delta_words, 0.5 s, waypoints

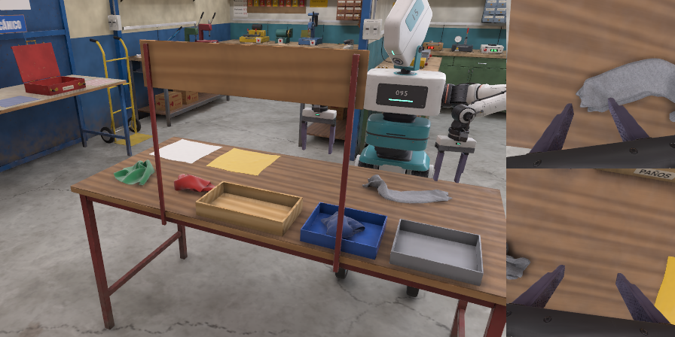R 265 570 1560, 0 100 0, -90 0 43, 102. L 754 642 1416, -5 100 0, -99 -5 11, 69. Base. Camera 1523, 0 39 92, 100 0 0

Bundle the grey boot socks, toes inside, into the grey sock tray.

R right 0 L right 6 down 64 ccw 8 tipleft 1 close 3 B500500500
